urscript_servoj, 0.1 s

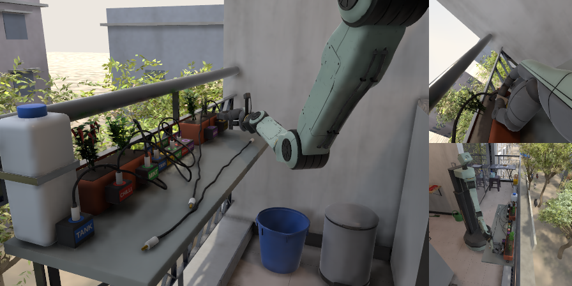R joints 34 29 66 49 -18 40, 807 -371 83, 95 29 -11, 28 -96 -8, 1, tips 23 41 129, 25 68 131, 8 54 76, -14 52 68. Torso joints 536. Base. Camera -155 613 371, 68 -68 -28, -70 -71 0
servoj([0.5959, 0.4977, 1.1448, 0.8637, -0.3195, 0.6912])
rq_move(254)
set_thumb([0.023, 0.041, 0.129])
set_index([0.025, 0.068, 0.131])
set_middle([0.008, 0.054, 0.076])
set_ring([-0.014, 0.052, 0.068])
set_torso([0.536])
set_base([0.000, 0.000, 0.0000])

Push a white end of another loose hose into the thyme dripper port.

servoj([0.5987, 0.4949, 1.1450, 0.8723, -0.3202, 0.6815])
set_thumb([0.024, 0.049, 0.125])
set_index([0.026, 0.060, 0.126])
set_base([0.000, 0.000, 0.0003])
